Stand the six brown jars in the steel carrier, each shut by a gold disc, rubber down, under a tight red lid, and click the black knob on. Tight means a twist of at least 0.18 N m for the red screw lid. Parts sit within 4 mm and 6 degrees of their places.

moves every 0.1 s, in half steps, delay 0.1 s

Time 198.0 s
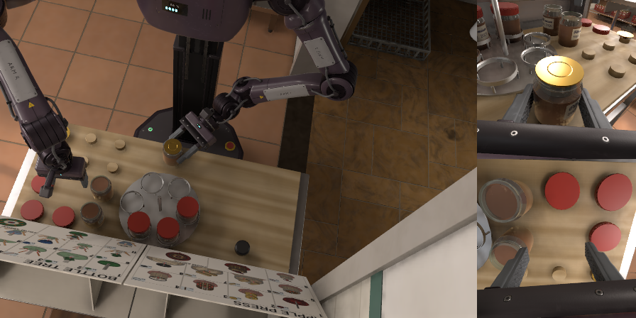C564 R424814370500600501400500508075e391710428 L491826404428534439436500576056e603762437

R480550438499514502500
R494546445499512502500
R503532462
R504514486497502501500
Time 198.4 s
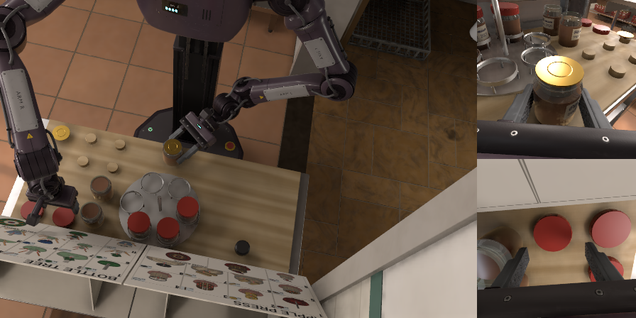C564 R420825357500600501401500517075e401718420 L491826404428534439436500576056e603762437

hold
hold
R501498503500500500500
hold
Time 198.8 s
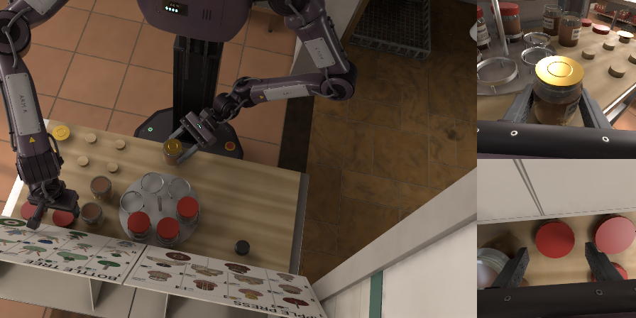C564 R420826356500600500401500517075e403719419 L491826404428534439436500576056e603762437

hold
R503518502
R506536501e525520487
R503538502e525518490
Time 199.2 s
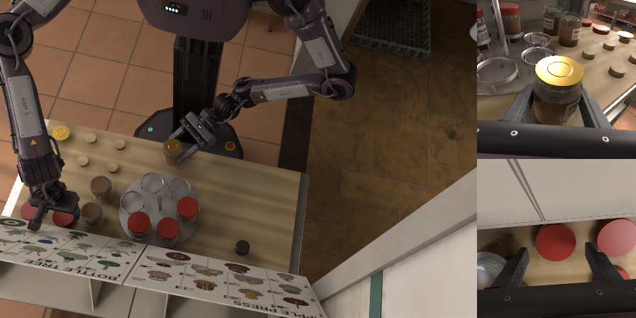C564 R420829356500600500401500517074e404720419 L491826404428534439436500576056e603762437

R502528501
R501516503500502500500
hold
hold
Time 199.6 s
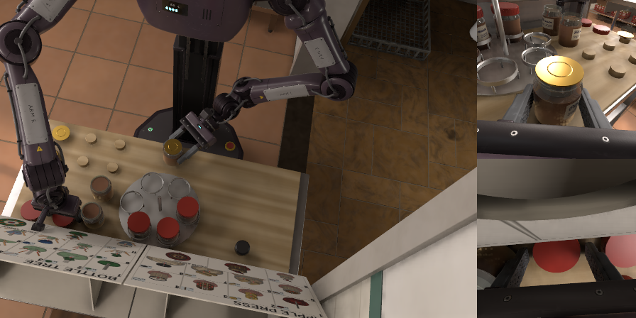C564 R420834356500600500402500518075e408724417 L491826404428534439436500576056e603762437

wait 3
R502496504
hold
R503496502
hold
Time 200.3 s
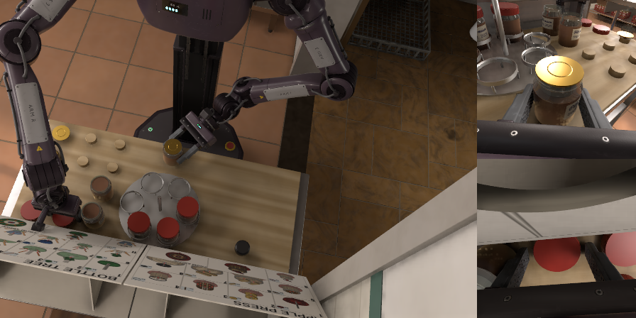C564 R421834356500600500402500518074e408723417 L491826404428534439436500576056e603762437

hold
R501498503500500500471
hold
hold
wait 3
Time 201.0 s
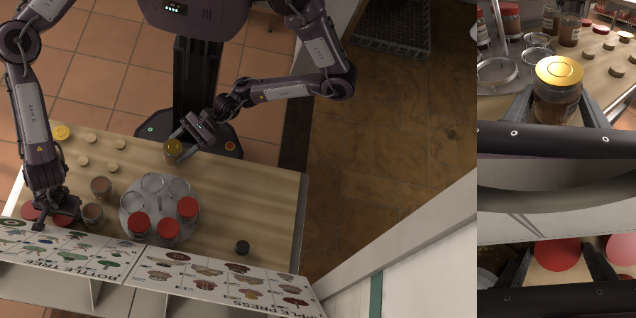C564 R421834356500600500402500518062e408723417 L491826404428534439436500576056e603762437

R501494506500496500500
R503474511500478500500
R502452515500456500500
R506444525500428500500
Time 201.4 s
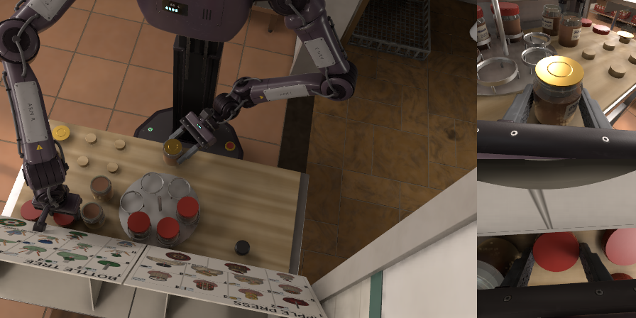C564 R421832356500600501401500511059e406722418 L491826404428534439436500576056e603762437

R514448535500406500500
R522452537500396500500e483444508
R526456537500394500500e491440504
R531460538500394500500e490458508
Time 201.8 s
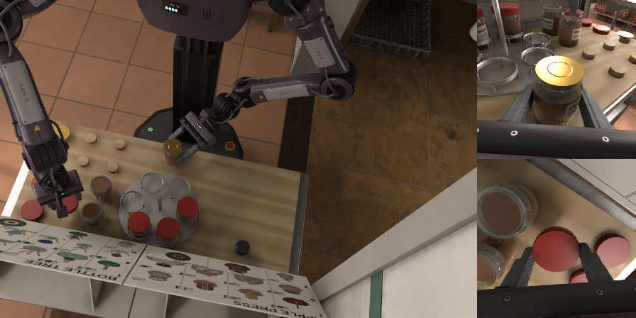C564 R424820363500600500415500448059e400710421 L491826404428534439435500576056e603762437

R538464538500394500500e493470507
R540468539502394501500e498476503
R543472536500394500500e498484503
R549476535500394500500
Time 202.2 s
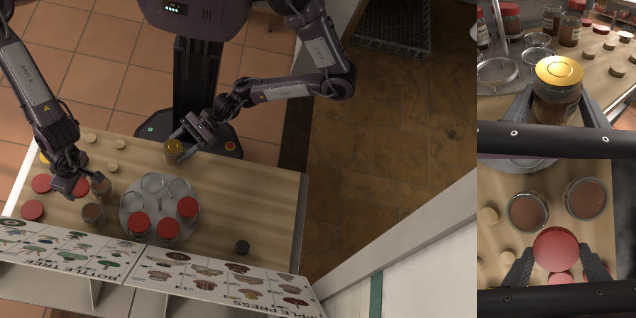C564 R431812370500600500479500402059e397701423 L491826404428534439436500576056e603762437

R549478535500394500500
R552480534502394501500e512484491
R553482533500394500500e512488491
R553486533500394500500e520482487
